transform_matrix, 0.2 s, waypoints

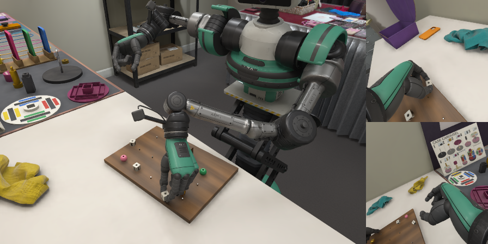R 492 -227 216, 54 61 -57, 75 -66 1, 18, tips 15 24 124, 15 70 125, 7 43 75, -10 40 66, -21 39 60. L 646 121 37, 34 -10 -94, -27 -96 1, 3, tips 15 -35 124, 16 -62 125, 6 -44 72, -10 -40 64, -21 -39 58. Camera 932 464 557, -58 -58 -57, -70 71 0
right matrix: 0.368 0.754 0.544 0.492 0.438 -0.657 0.614 -0.227 0.820 0.012 -0.572 0.216; gripper: 0.018; thumb: 0.015 0.024 0.124; index: 0.015 0.070 0.125; middle: 0.007 0.043 0.075; ring: -0.010 0.040 0.066; little: -0.021 0.039 0.060
left matrix: 0.902 -0.273 0.335 0.646 -0.254 -0.962 -0.102 0.121 0.350 0.006 -0.937 0.037; gripper: 0.003; thumb: 0.015 -0.035 0.124; index: 0.016 -0.062 0.125; middle: 0.006 -0.044 0.072; ring: -0.010 -0.040 0.064; little: -0.021 -0.039 0.058

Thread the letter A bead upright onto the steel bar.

right index: 0.015 0.069 0.125; ring: -0.010 0.040 0.065
left matrix: 0.880 -0.345 0.326 0.641 -0.321 -0.939 -0.126 0.120 0.350 0.006 -0.937 0.055; gripper: 0.000; thumb: 0.016 -0.044 0.121; index: 0.017 -0.051 0.122; middle: 0.006 -0.044 0.069; ring: -0.010 -0.040 0.061; little: -0.020 -0.039 0.055
